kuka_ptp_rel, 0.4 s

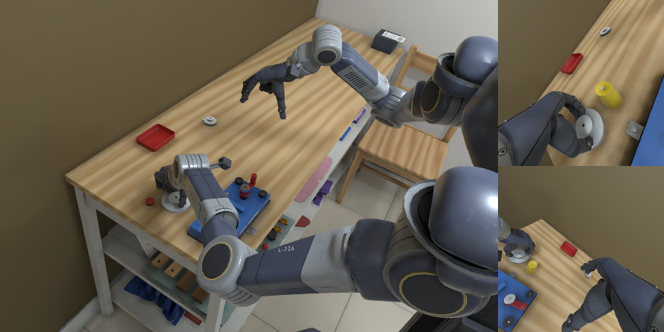R joints 64 55 -66 115 40 -92 33, 480 -271 266, 0 0 -100, 100 -8 0, 96, tips 15 -12 123, 23 106 124, 6 106 125, -10 40 66, -21 39 60. L joints -1 51 -66 45 40 -41 11, 604 -64 29, 0 0 -100, -82 58 0, 46, tips 15 -17 124, 24 -77 125, 6 -77 125, -10 -41 59, -22 -40 54. Torso joints 662. Base. Camera 212 556 820, 24 -71 -66, -89 -43 15

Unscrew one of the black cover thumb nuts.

R: PTP_REL {A1 0.01, A2 -0.01, A3 0.00, A4 0.05, A5 -0.01, A6 -0.03, A7 0.02}
L: PTP_REL {A1 1.89, A2 0.11, A3 0.01, A4 4.77, A5 -2.18, A6 -3.69, A7 2.76}
L: GRIP(46.5)
L: SET_index({index_x -1.0, index_y 0.2, index_z 0.0})
L: SET_middle({middle_x 1.0, middle_y -0.2, middle_z 0.0})
L: SET_ring({ring_x 0.1, ring_y 0.1, ring_z 3.2})
L: SET_little({little_x 0.0, little_y 0.7, little_z 3.0})
